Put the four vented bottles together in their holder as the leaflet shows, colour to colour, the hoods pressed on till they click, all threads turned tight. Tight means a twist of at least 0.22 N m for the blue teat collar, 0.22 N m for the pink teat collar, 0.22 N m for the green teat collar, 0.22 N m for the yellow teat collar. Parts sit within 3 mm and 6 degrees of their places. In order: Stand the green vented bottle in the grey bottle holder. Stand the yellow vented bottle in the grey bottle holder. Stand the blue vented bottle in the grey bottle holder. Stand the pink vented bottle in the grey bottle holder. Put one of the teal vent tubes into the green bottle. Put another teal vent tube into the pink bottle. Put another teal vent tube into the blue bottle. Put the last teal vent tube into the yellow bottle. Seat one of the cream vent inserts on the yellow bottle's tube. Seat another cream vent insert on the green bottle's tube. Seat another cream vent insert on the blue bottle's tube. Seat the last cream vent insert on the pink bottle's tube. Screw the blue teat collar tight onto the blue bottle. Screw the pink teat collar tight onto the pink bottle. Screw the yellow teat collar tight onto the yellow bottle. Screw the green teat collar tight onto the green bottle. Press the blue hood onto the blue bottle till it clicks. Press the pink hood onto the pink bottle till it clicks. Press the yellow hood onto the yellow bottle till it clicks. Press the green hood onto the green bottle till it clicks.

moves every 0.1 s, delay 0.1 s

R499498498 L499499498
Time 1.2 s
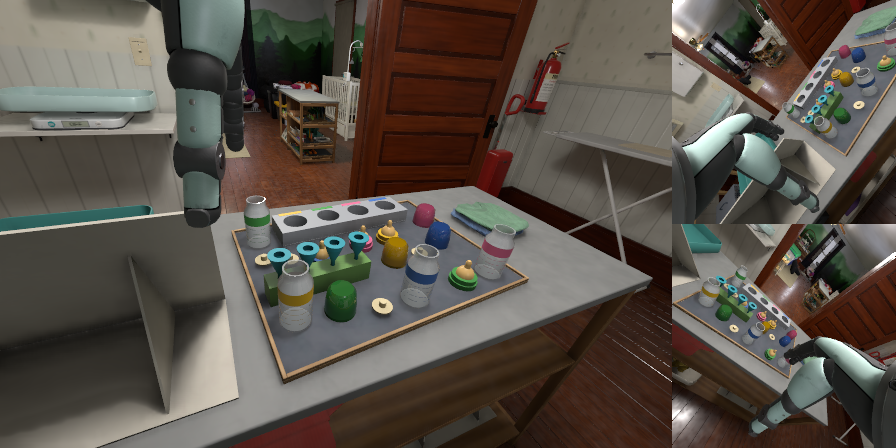C530 R578523291500600500478500598080t513490603i518589604m503590605e623521223 L483513285500600500522500402081t513510603i518411604m503410605e419488240 E487513

R499495498e498494496 L499496498e501496497
R500489497501500500500e495482486 L500489496501500500500e502486489
R500482495e494470480 L500481494e503476484
R500476494e494464483 L500475494e504471484
R500472496501500500500e495463488 L499472496501500500500e505471486
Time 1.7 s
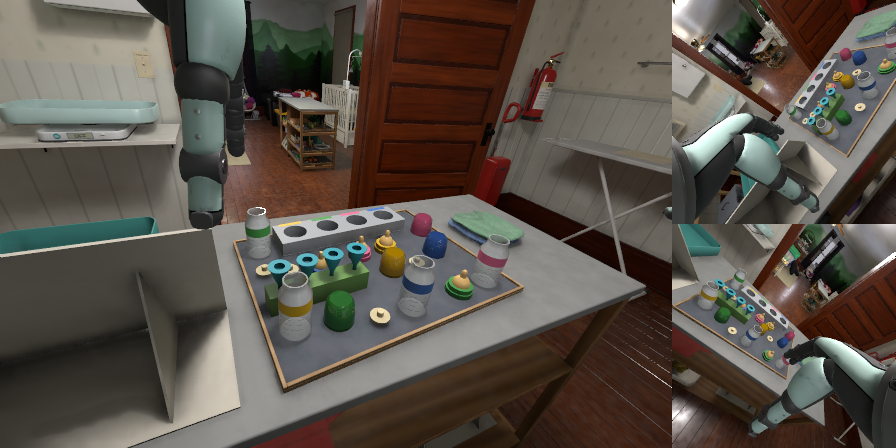C528 R577523294500600501478500598080t513490603i518589604m503590605e620519220 L482513288500600501522501403081t513510603i518411604m503410605e419489238 E487513

R499473499e496465492 L499473499e505474489
R498477501e498470495 L499477501e504476492
R499480501e500473496 L499481501e503478494
R499480500e501474496 L499481500e502479494
R499480498e501475497 L498481499e502479495
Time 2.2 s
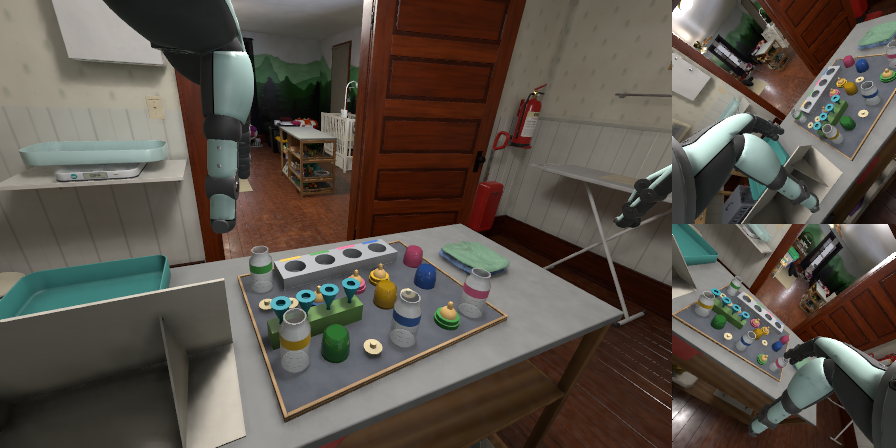C524 R575526303500600501477499597080t513490603i518589604m503590605e616517225 L480516297500600501523501403081t513510603i518411604m503410605e420490241 E487513

R499480498e501475498 L498481499e502479495
R499479500e500474499 L499479499e503479495
R499480500500500500500e500474499 L499481500e503480496
R498482501e500475499 L498483501499500500500e502480497
R498487501500500500500e501476499 L498487501e501481498
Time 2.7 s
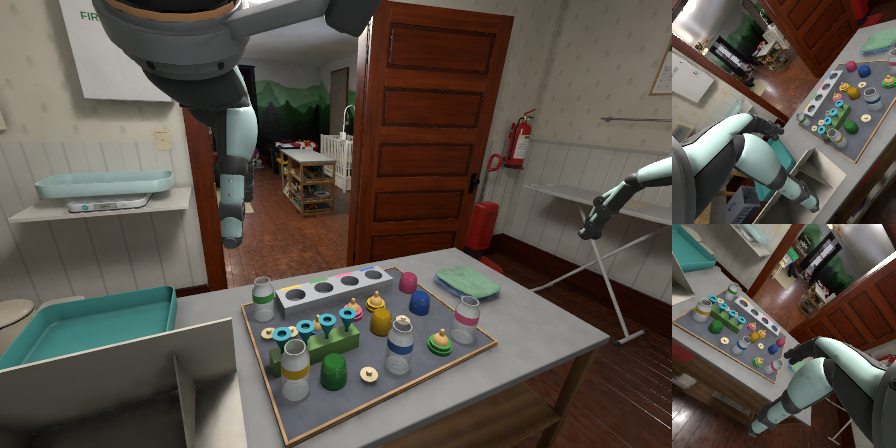C521 R573530312500600501477499597080t513490603i518589604m503590605e614516232 L478520305500600501523501403081t513510603i518411604m503410605e419492245 E487513

R499493501e500484499 L499493501e500488499
R499498500500500500500 L499498500e500497500
Le500501500
hold
hold
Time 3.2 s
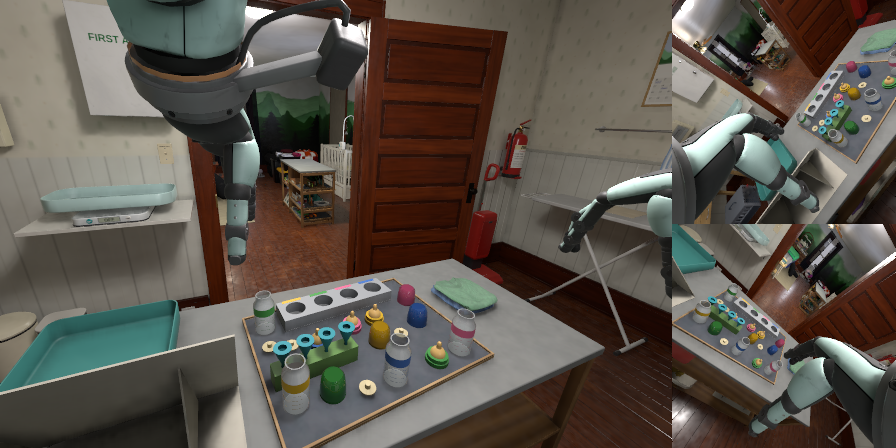C520 R572534316500600500477500597080t513490603i518589604m503590605e614515234 L477524309500600500523500403081t513510603i518411604m503410605e419492248 E487513

hold
L499498497 E490508
E467526
E442547
E430557
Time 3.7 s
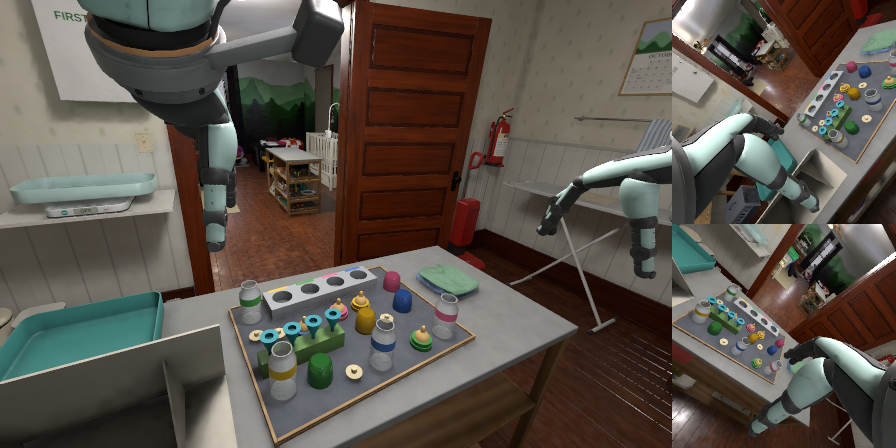C523 R565532321500600500470500595080t513490603i518589604m503590605e613514243 L471522307500600500530500405081t513510603i518411604m503410605e417491241 E482516

E440549
hold
hold
hold
hold
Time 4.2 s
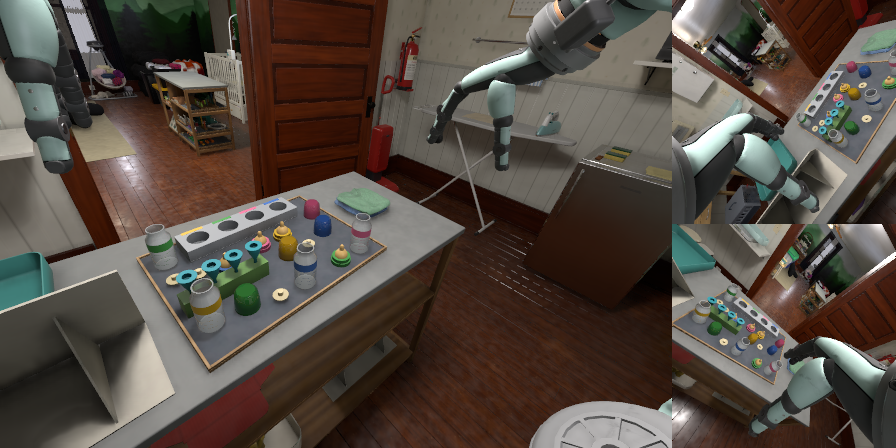C534 R539528336500600500448500585080t513490603i518589604m503590605e605509271 L451518299500600500552500415081t513510603i518411604m503410605e415486222 E468528

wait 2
R500498498
B500499500
B500496500
B501490501
B502485502
L503498502500500500500 B503480503
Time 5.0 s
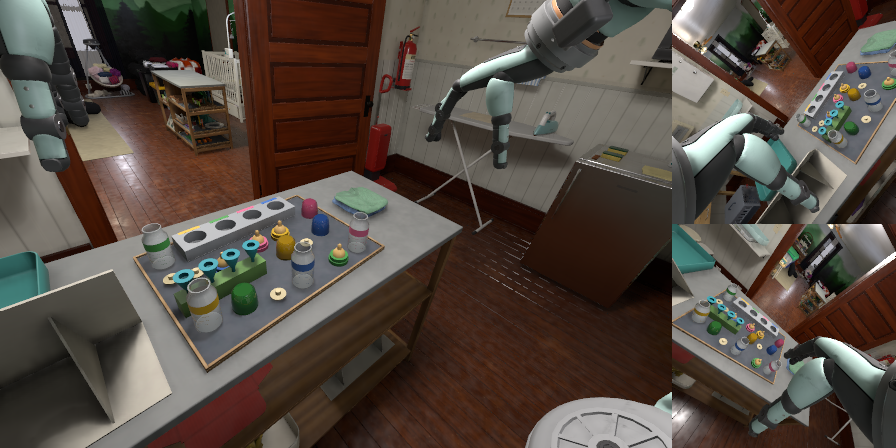C534 R539527336500600501447500585080t513490603i518589604m503590605e606509273 L451518299500600500553500415081t513510603i518411604m503410605e416486223 E468528

B503474503
L502499500 B503469503
B504464504
B505459505
B505455505
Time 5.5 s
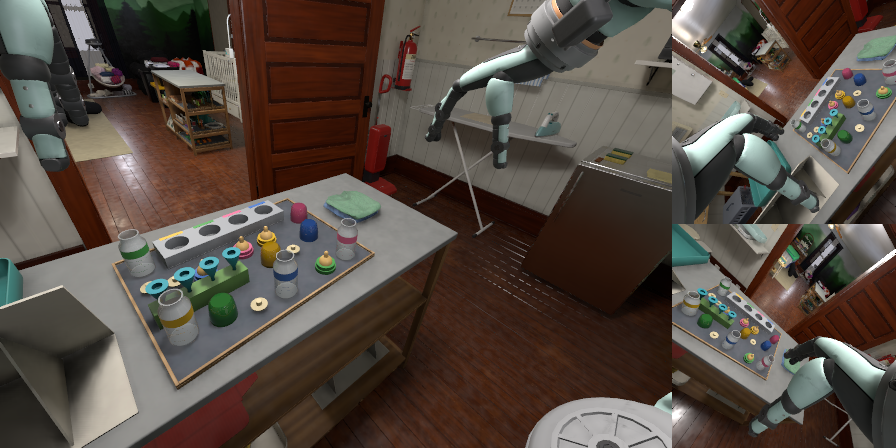C534 R539527336500600500447500585080t513490603i518589604m503590605e605509272 L451518299500600500553500415081t513510603i518411604m503410605e416486223 E468528

B505452505
B506448506
B506444506
B506440506
L502498499 B507437507
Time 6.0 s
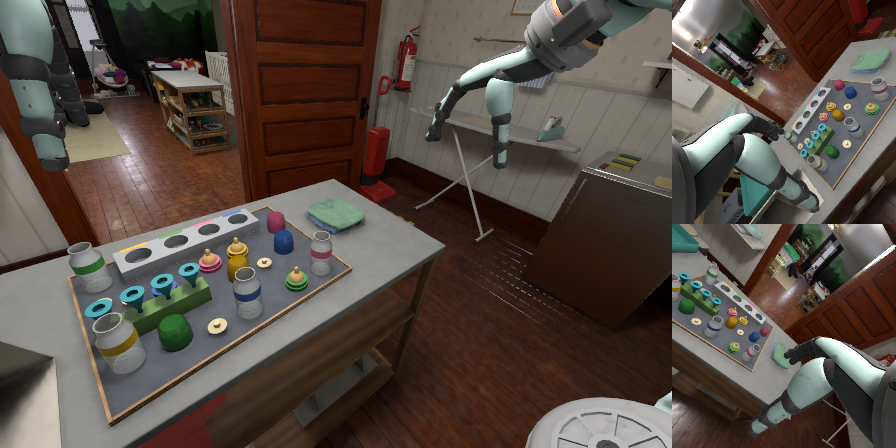C534 R539527336500600500447500585080t513490603i518589604m503590605e605509272 L451518299500600500553500415081t513510603i518411604m503410605e416486223 E468528

B508435507
B508433507
B508431508
B508430508
B508429508
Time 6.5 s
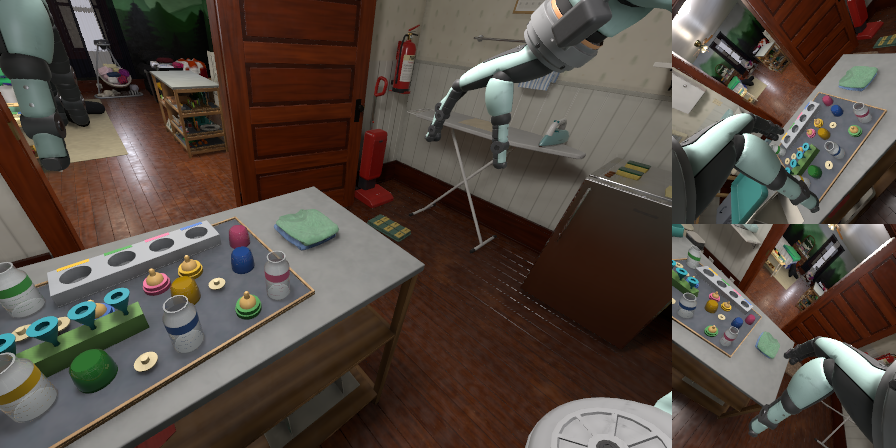C534 R539528336500600500447500585080t513490603i518589604m503590605e605509272 L451518299500600500553500415081t513510603i518411604m503410605e416486222 E468528

B508429508
B508428508
B508428508
B508429508
B508430508
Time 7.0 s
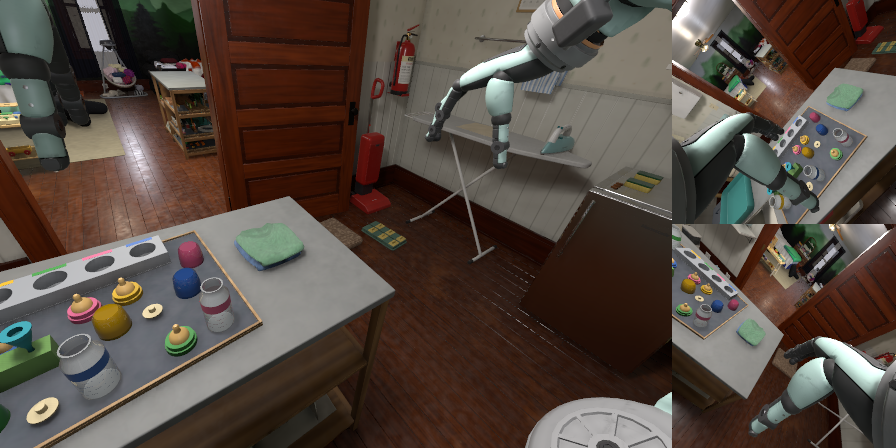C534 R539527336500600500447500585080t513490603i518589604m503590605e604509272 L451518299500600500553500415081t513510603i518411604m503410605e415486222 E468528

B508431508
B508434507
B507436507
B507439507
B507442506
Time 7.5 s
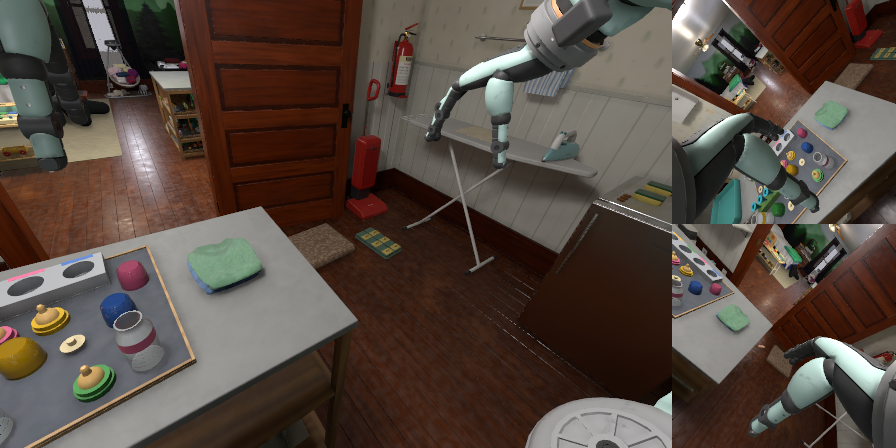C534 R539528336500600500447500585080t513490603i518589604m503590605e604509271 L451518299500600500553500415081t513510603i518411604m503410605e415486222 E468528

B506445506
B505448506
B505452505
B505457505
B505462504
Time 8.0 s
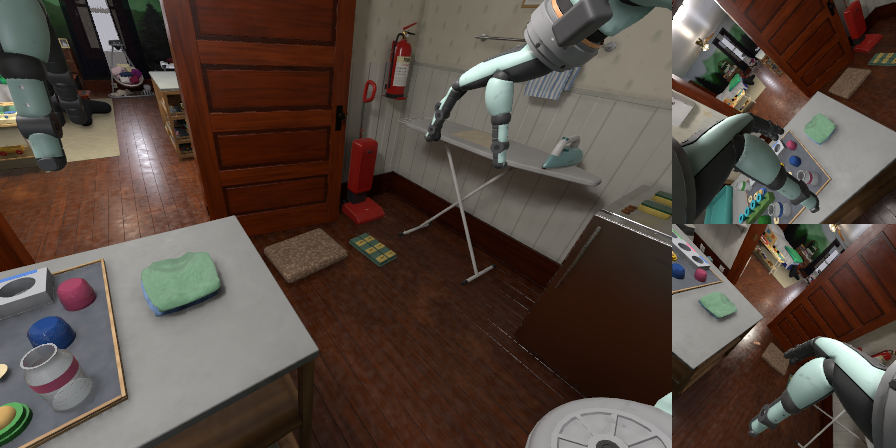C534 R539528335500600500447500585080t513490603i518589604m503590605e604509271 L451518299500600500553500415081t513510603i518411604m503410605e415486222 E468528

B504466504
B503471503
B502476503
B502481502
B502487501
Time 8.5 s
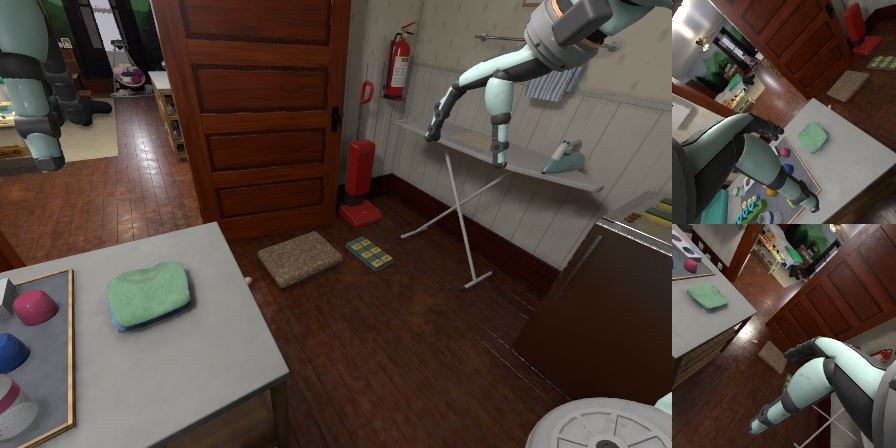C534 R538528335500600500447500585080t513490603i518589604m503590605e604509271 L451518299500600500553500415081t513510603i518411604m503410605e415486221 E468528

B501492501
hold
B500497502
B500494505
B500490509
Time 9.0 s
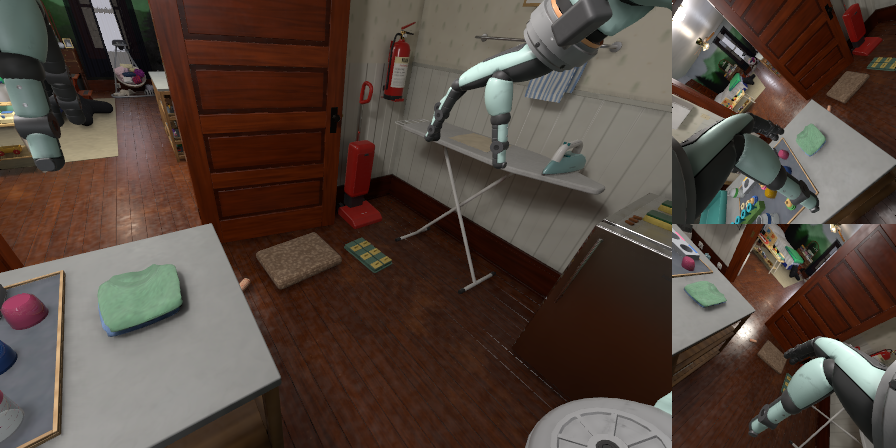C534 R538527335500600500447500585080t513490603i518589604m503590605e605509272 L451518299500600500553500415081t513510603i518411604m503410605e415486222 E468528

B500486512
B500481516
B500477519
B501473522
B501469525
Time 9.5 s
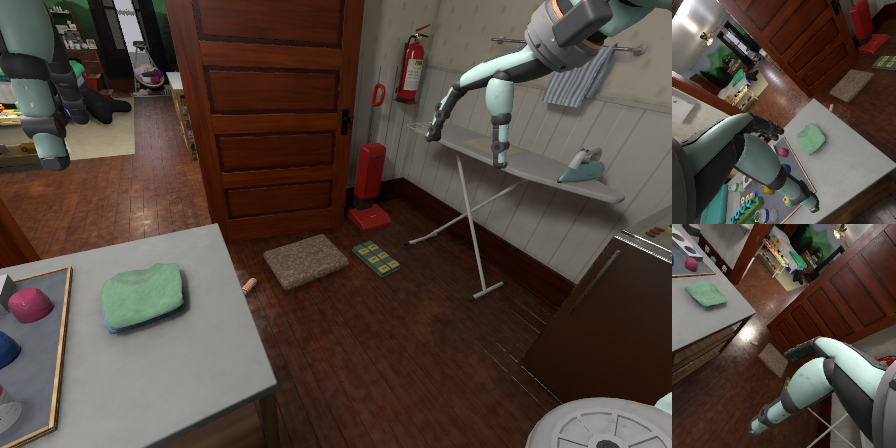C534 R539527336500600500447500585080t513490603i518589604m503590605e605509272 L451518299500600500553500415081t513510603i518411604m503410605e416486222 E468528

B501465529
B501461532
B501458534
B501455537
B502451540
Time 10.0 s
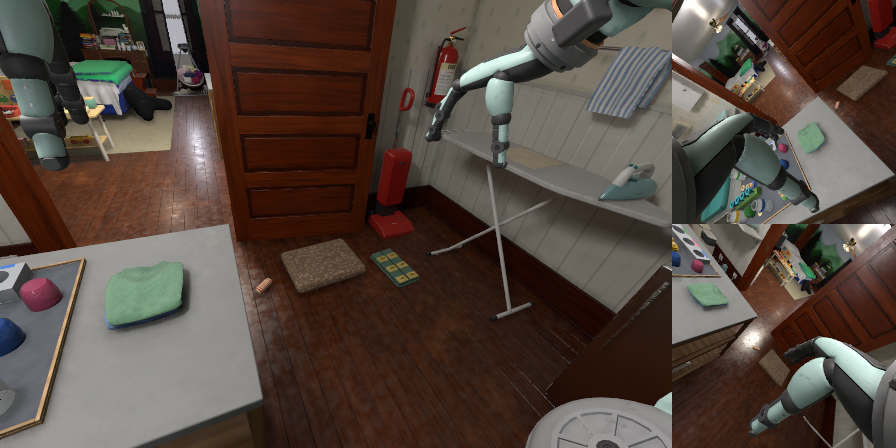C534 R539527336500600500447500585080t513490603i518589604m503590605e605509272 L451518299500600500553500415081t513510603i518411604m503410605e416486223 E468528

B502448542
B502445545
B503442547
B503440549
B503438551
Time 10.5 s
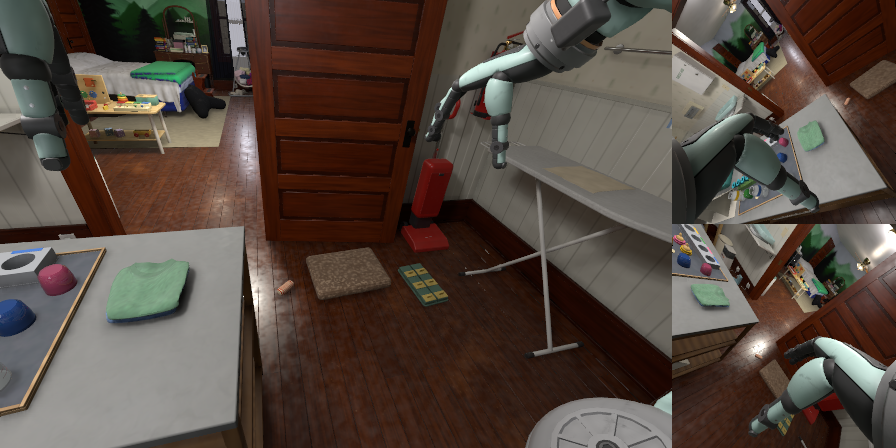C534 R539527336500600500447500585080t513490603i518589604m503590605e605509272 L451518299500600500553500415081t513510603i518411604m503410605e416486223 E468528

B503435553
B503434554
B503433555
B504431557
L499499499 B504429558
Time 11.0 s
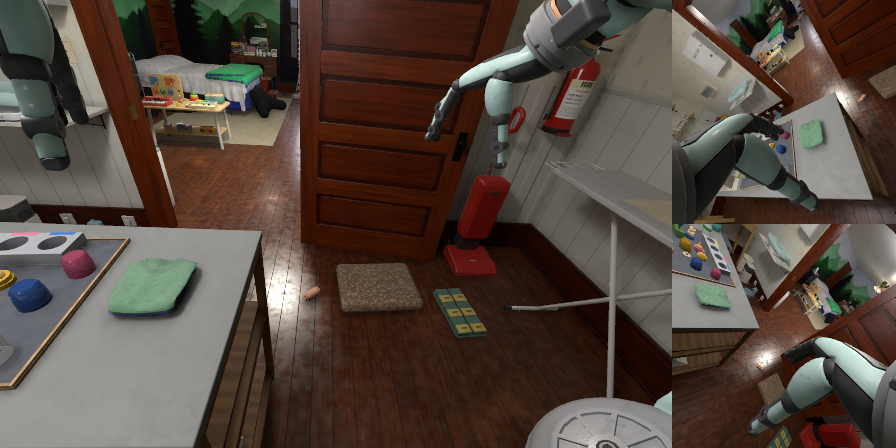C534 R539528336500600500447500585080t513490603i518589604m503590605e604509272 L451518299500600500553500415081t513510603i518411604m503410605e415486223 E468528

B504429558
B504428559
B504427559
B504428559
B504428560
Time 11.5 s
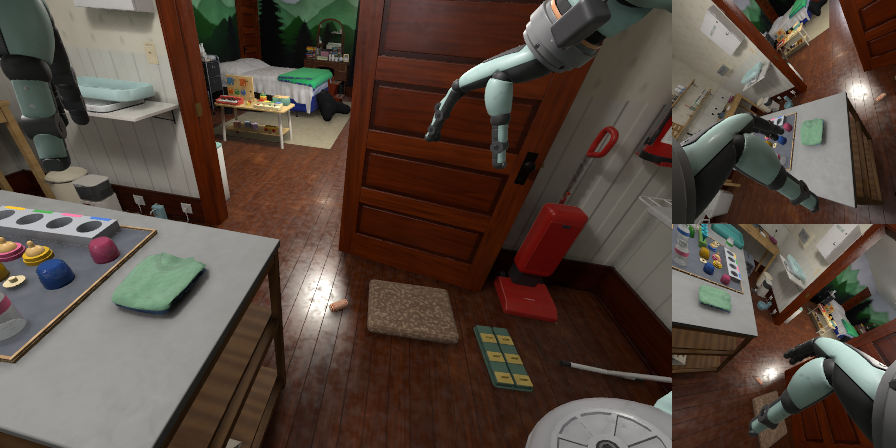C534 R539528336500600500447500585080t513490603i518589604m503590605e604509272 L451518299500600500553500415081t513510603i518411604m503410605e415486223 E468528

B504428559
B504428559
B503429558
B503430557
B504432556
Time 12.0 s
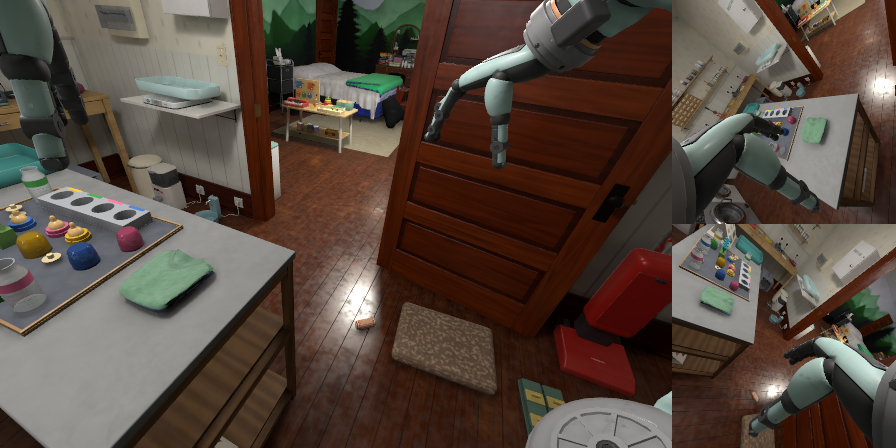C534 R539528336500600500447500585080t513490603i518589604m503590605e604509272 L451518299500600500553500415081t513510603i518411604m503410605e415486222 E468528

B504433555
B503434553
B503437551
B503440550
B503442548
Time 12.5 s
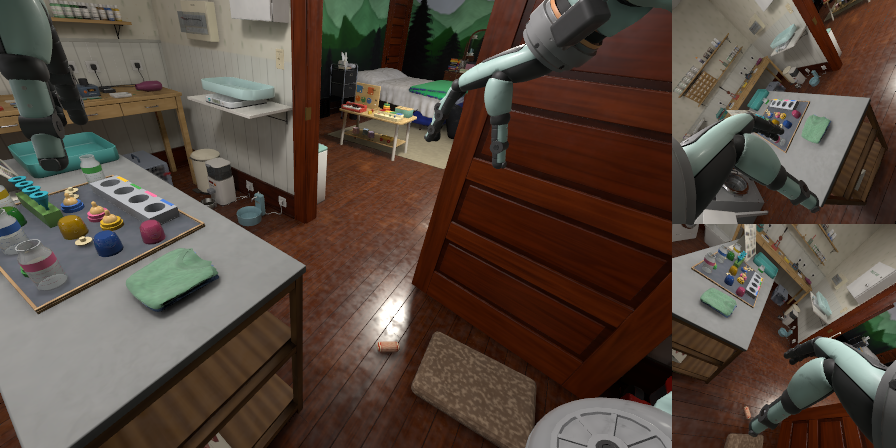C534 R539528336500600500447500585080t513490603i518589604m503590605e604509272 L451518299500600500553500415081t513510603i518411604m503410605e415486222 E468528

B502444546
B502447544
B502450541
B502453538
B501456535
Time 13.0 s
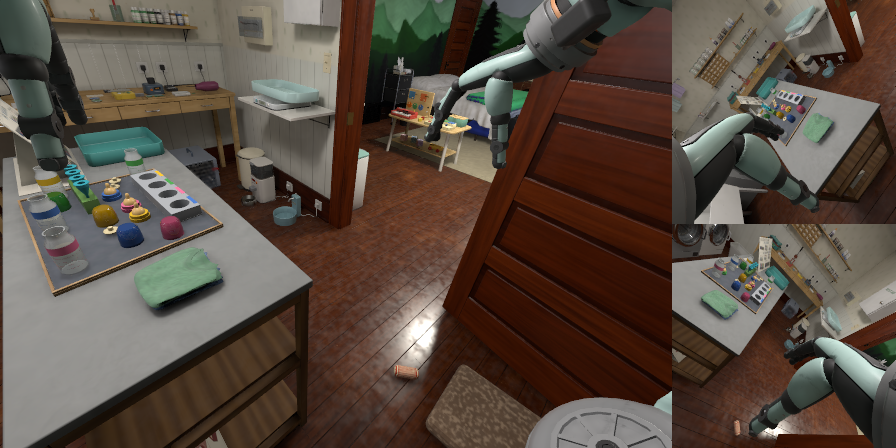C534 R538528336500600500447500585080t513490603i518589604m503590605e604509272 L451518299500600500553500415081t513510603i518411604m503410605e415486222 E468528

B501460533
B501464530
B501467527
B501471524
B500475520
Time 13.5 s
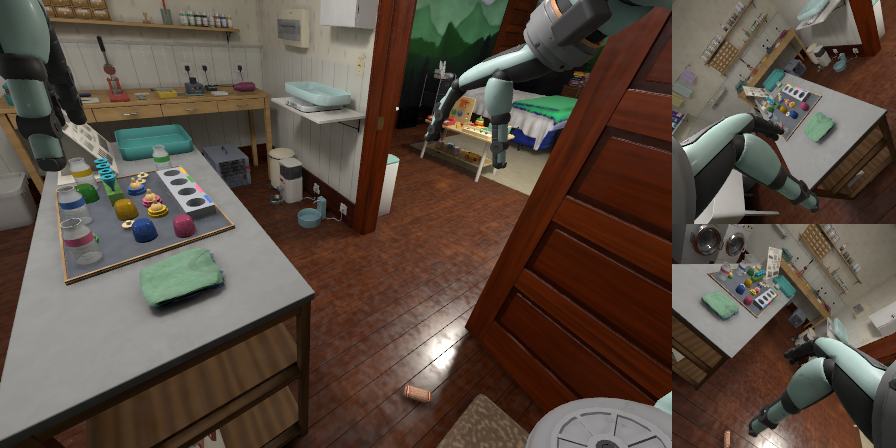C534 R538528336500600500447500585080t513490603i518589604m503590605e604509272 L451518299500600500553500415081t513510603i518411604m503410605e415486222 E468528

B500479517
B501483514
B500488510
B500492507
B500496503
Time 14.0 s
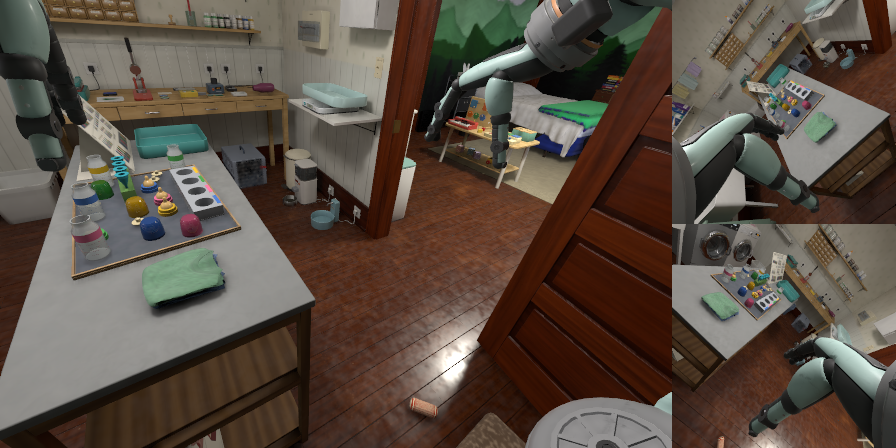C534 R538528335500600500447500585080t513490603i518589604m503590605e604509271 L451518299500600500553500415081t513510603i518411604m503410605e414486221 E468528

hold
hold
hold
B501504500
B502512500
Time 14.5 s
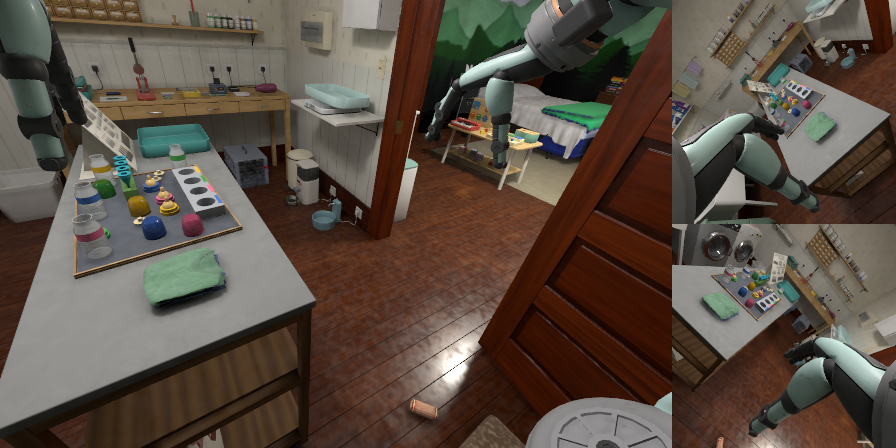C534 R539527336500600500447500585080t513490603i518589604m503590605e605509272 L451518299500600500553500415081t513510603i518411604m503410605e415486222 E468528

B504519500
B505526500
B506534499
B508541499
B509546499
